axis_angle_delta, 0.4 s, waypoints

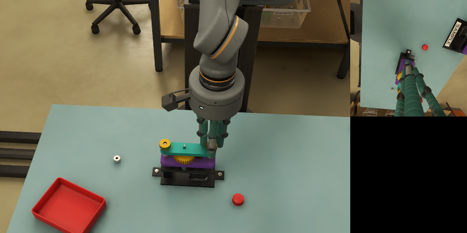R 600 -27 118, 0 0 -100, 51 86 -1, 23. Base. Camera 1155 -46 857, -65 -7 -76, -8 100 -2

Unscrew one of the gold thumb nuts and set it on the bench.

position: 0.0 0.0 0.1; rotation: 0.00 0.00 -1.00 8.6; gripper: 3.5
